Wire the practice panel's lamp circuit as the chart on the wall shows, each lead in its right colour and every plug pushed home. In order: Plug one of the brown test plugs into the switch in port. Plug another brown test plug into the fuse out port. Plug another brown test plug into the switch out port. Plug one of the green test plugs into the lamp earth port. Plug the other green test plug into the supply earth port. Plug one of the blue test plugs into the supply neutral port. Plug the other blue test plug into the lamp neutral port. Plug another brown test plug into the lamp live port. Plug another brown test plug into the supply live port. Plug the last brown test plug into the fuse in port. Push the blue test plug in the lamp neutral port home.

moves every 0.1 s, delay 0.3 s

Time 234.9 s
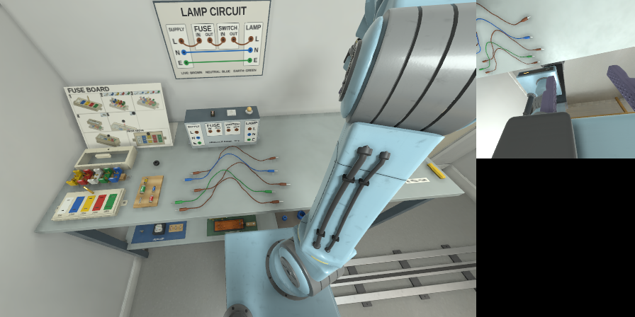C551 R573569363500600500600500510072e537522291

hold
R500502500
R500506500e500506500
R500513500e500514500
R500518500e500519500
R500523500e500520500
R500526500e500520500
R500522500e500520500
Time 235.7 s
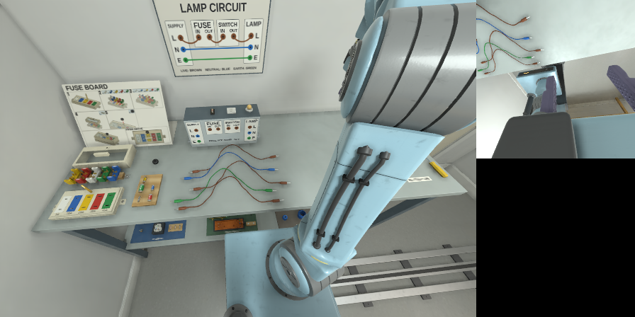C551 R573570363500600500600500510072e537521291

R500521500e500521500
R500520500e500520500
R500519500e500520500
R500521500e500521500
R500521500e500521500
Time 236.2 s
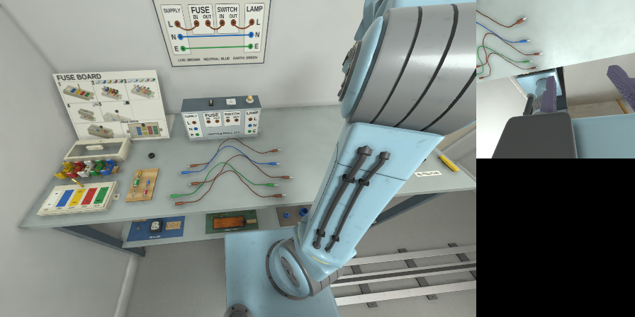C551 R573571363500600500600500510072e536522291

R500520500e500520500
R500519500e500520500
R500519500e500519500
R500520500e500520500
R499519500e500520500
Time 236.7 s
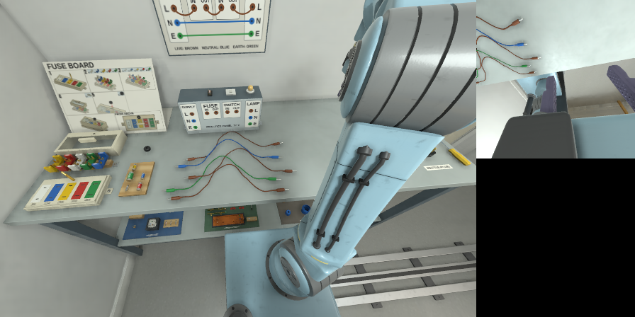C551 R573571363500600500600500510072e536522291

R500518500e500520500
R500514500e500520500
R500509500e500515500
hold
hold
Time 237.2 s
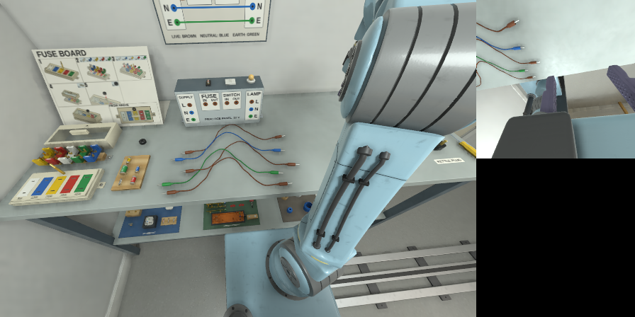C551 R573570363500600500600500510072e536522291

hold
hold
R496505502501504500500
R491510505503510500492
R485516508505516500500
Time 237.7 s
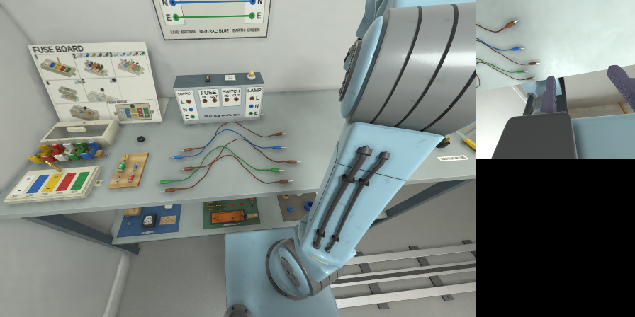C551 R573569363500600500600500510072e537522291

R481522510507521500485
R478525511508524499500
R477526512508526498490
R477526513508527497500
R477526513508527496500
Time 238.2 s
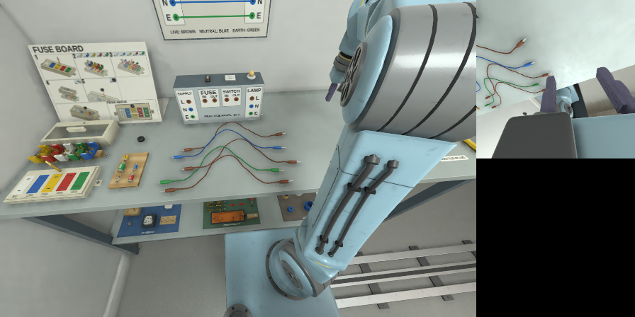C551 R564579368502600510597500477056e535521287

R476527512507527495493
R475529512507529494500
R475529512507529494491e465508515
R474530512507530493500
R474530512505529492493
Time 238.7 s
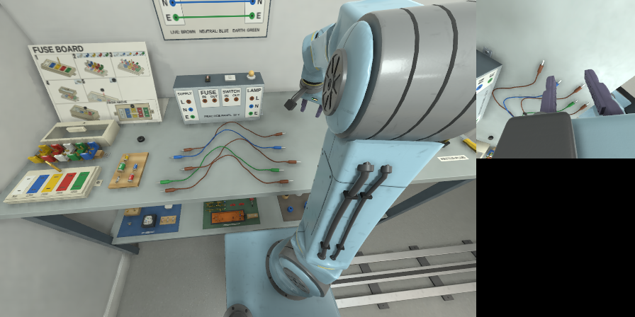C551 R550596375520596519570499428038e528522288

R479529510504526493500
R484527507503521495500
R490522504501512497500
R496515502500505499500
R499507500
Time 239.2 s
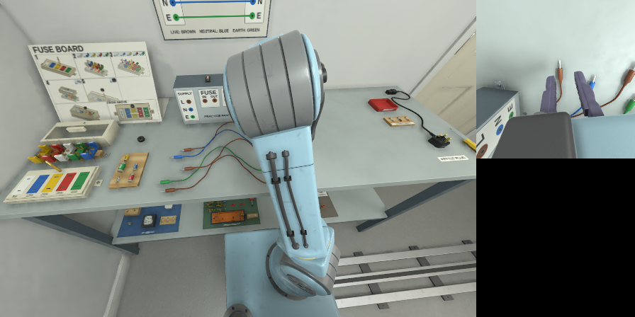C551 R539610380539591513532500405027e502532300

R499502500500500500500
hold
hold
hold
R501506499500501501500
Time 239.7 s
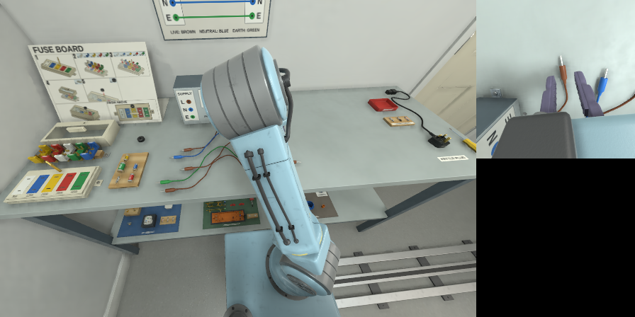C551 R538614381540591511527500404027e499535302

R501512499500502502500
R501515500499502502500
R501516500499502502500
R501514500
R500510499500500501490
R500506498
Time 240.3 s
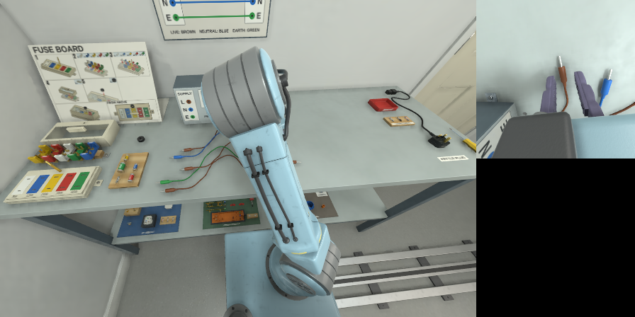C551 R538619381538592509525500403027e498537306

R501502497
R500500498
hold
hold
R500500500500500500483
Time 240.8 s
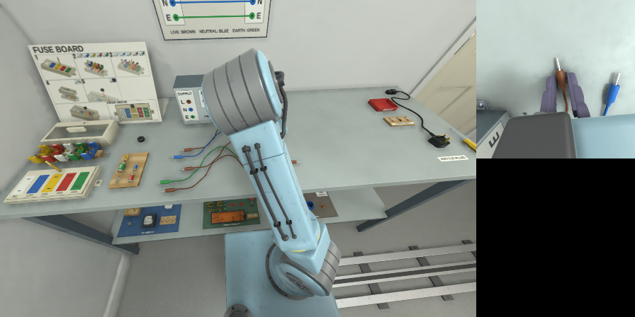C551 R538623380537592509524500403017e498537306

hold
hold
hold
hold
hold
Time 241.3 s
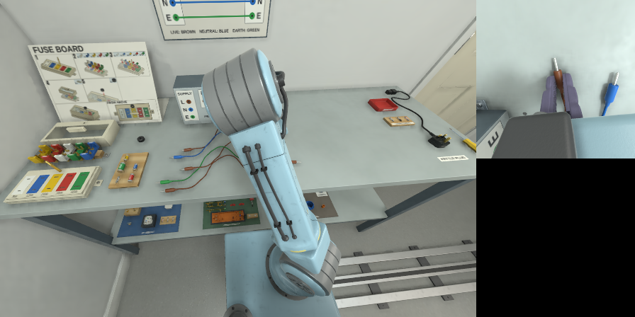C551 R538623380537592509524500403010e498537306

hold
hold
R500492500
R498484500500499500500
R489479500500491499500
R478478500500483499500
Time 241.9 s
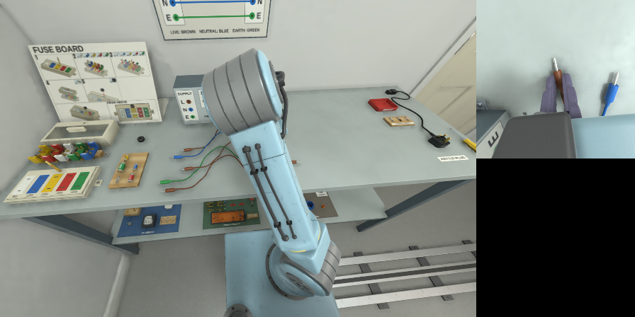C551 R538622380537592509524500403010e499537305

R469479500500476499500
R463482501501471500500
R460484500501470500500
R461485500501470499500
R461485500501470499500
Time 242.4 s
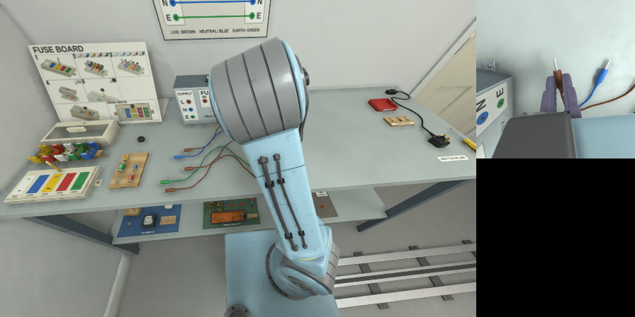C551 R523610380531592524561500421010e504530294

R461485500500470500500
R461485500500470500500
R459484500501469500500
R460484499501470500500
R462486501501471500500
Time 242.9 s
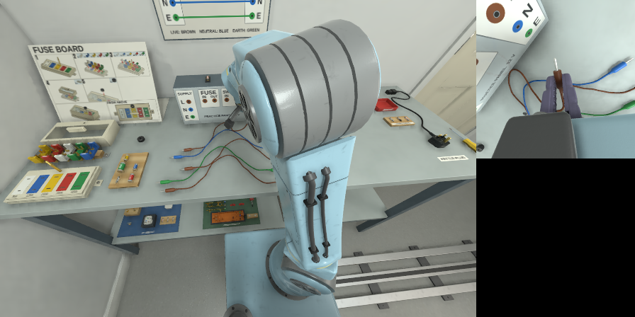C551 R503602380516591538593499463010e512525287

R468492509501477501500
R477498517500485501500
R488502518500493500500
R496501514
R500500509
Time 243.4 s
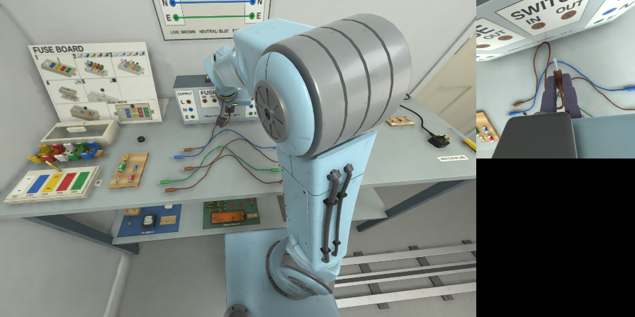C551 R485596383497591542600500508010e513525289

R500501504
hold
hold
hold
R501500506498499500500
R501500511497499500500
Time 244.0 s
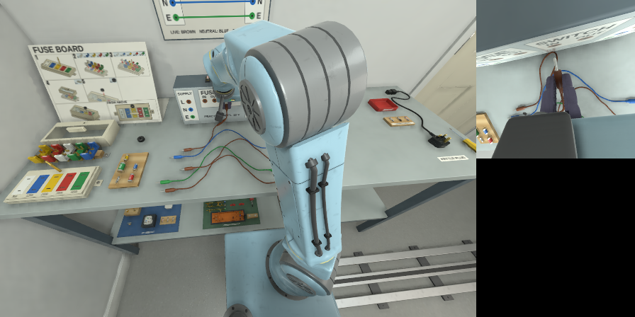C551 R484597387496591542600500510010e511527292

R501501513497500500500
R500500512
R499500512
R499502514
R499501513
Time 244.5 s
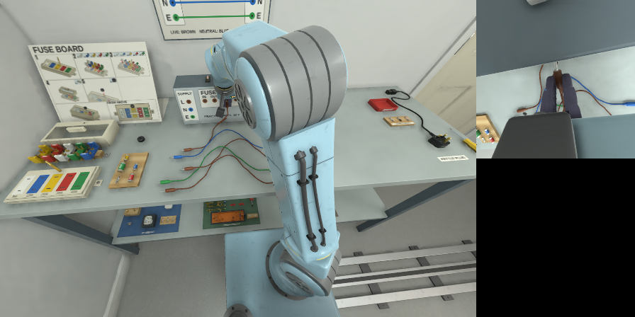C551 R484597393496592538600500510010e509529297

R499501514
R499501513502499500500
hold
hold
R500501503e497500497
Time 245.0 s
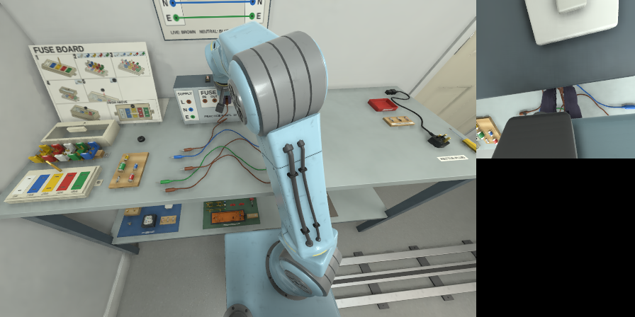C551 R484597396496593537600500510010e507531301

R500501500
R500500499
R500500499
hold
hold
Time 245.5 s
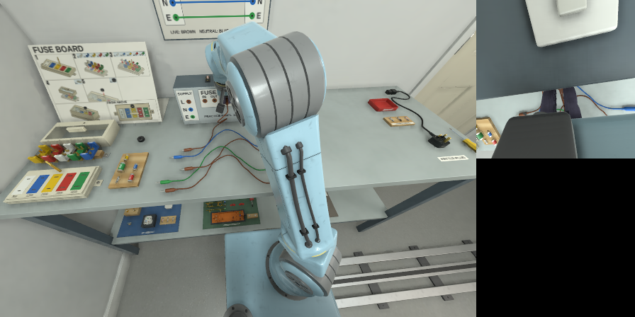C551 R484597396496592539599500511010e507531299

R500500499500500500510
R500500499500500500509
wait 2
R499496499
R497488497
R492483491500495500500
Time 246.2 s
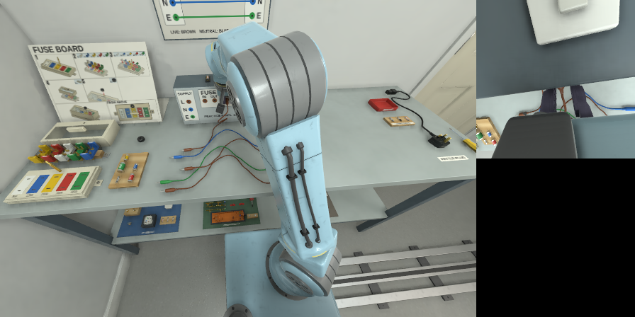C551 R484597396496592539599500511019e507530299

R486482484500485500500
R481484478501476500503
R478489475501471500500
R475493473500468501500
R476499473500468501500
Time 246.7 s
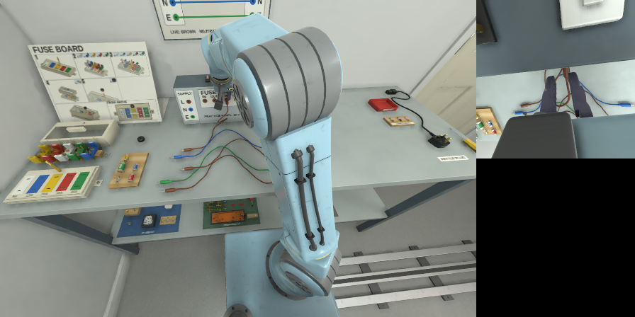C551 R478589389488592538595500530019e512527295

R476505472501468501500
R476510472501469500500
R476516472500468500500
R476522472500468501503
R477528472500468501500
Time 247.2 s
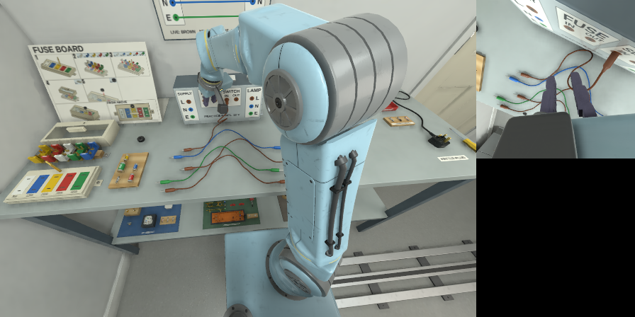C551 R466589375469591527565500576022e518524291

R477532472500468501500
R479535474500471501500
R483536477500475501500e487507513
R488531483500481501500
R493523491500490500500
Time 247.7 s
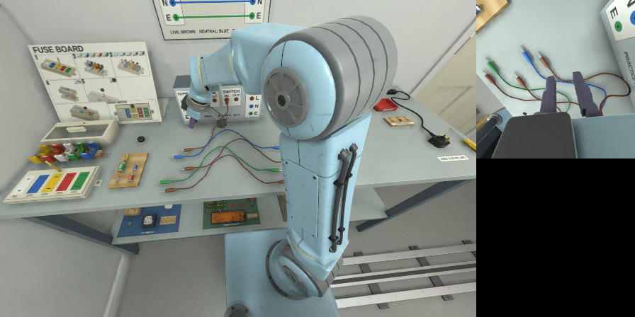C551 R453603360459591504510500599025e516526296

R498513497500497500500
R499506499500499500500
R500502500
hold
hold
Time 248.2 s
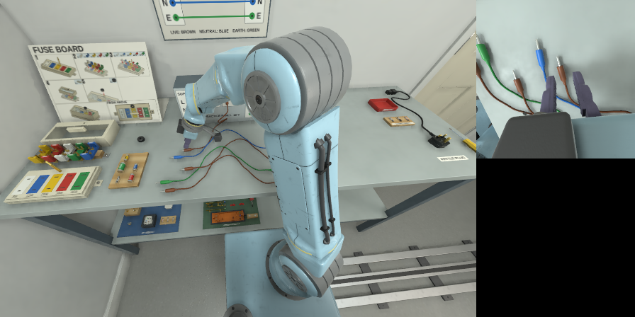C551 R449616353458591494487500599025e512529300

R499504500500502500500
R498509500500503499500
R498513499500503498500
R499513500500503499500
R499512500
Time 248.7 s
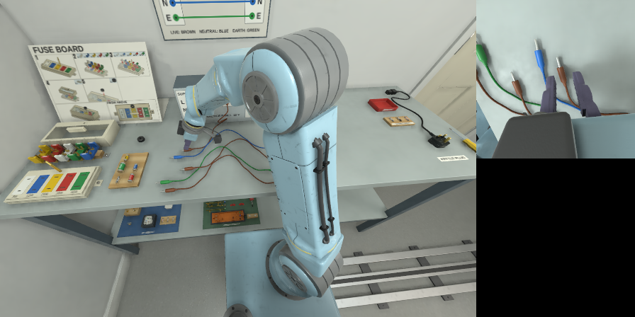C551 R448619354459591496489500599025e511529300

R500509500500501500492
R500505502
R500502504
hold
hold
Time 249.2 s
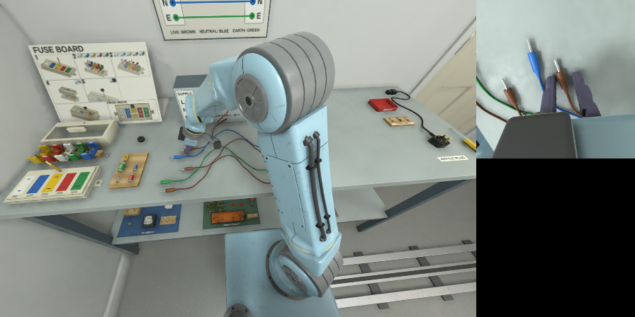C551 R448623354459591497492500600017e509531302

R500502501500500499483
hold
hold
hold
hold
